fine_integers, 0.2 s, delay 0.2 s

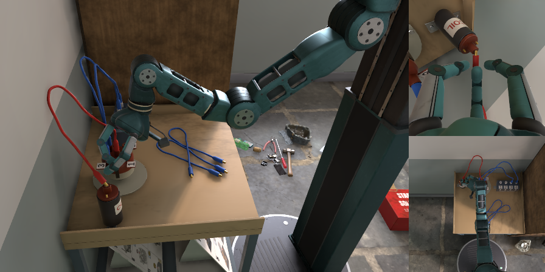R 694 30 160, 64 49 -58, 41 43 81, 26, tips 0 -25 152, 22 13 153, 12 -7 130. Base. Camera 659 632 705, -26 -74 -62, -96 29 5
69416,3001,16023,9874,22540,11026,2573,0,-2497,15219,2182,1260,15254,1154,-667,13005,0,0,0

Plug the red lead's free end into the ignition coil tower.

70904,3493,15092,10633,24617,10797,2591,0,-2504,15218,2225,1286,15252,1141,-674,13019,-1,0,-2
